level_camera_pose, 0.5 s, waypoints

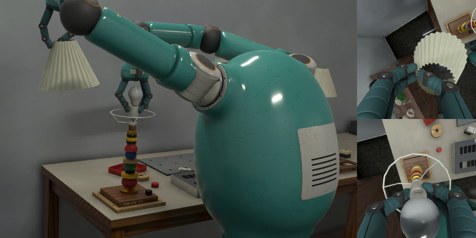R -123 295 1618, -1 100 0, 91 0 41, 19, tips 0 -18 144, 12 18 145, -12 19 146. L -336 99 1445, -21 98 -3, 97 22 9, 0, tips 0 8 145, 12 -6 147, -12 -6 147. Base. Camera 601, 1 19 98, 100 -7 0
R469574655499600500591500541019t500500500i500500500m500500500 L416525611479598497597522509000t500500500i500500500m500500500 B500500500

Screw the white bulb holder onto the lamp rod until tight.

R469573655499600500591501541005t500520491i500484494m500481493 Lt500493497i500505498m500506497
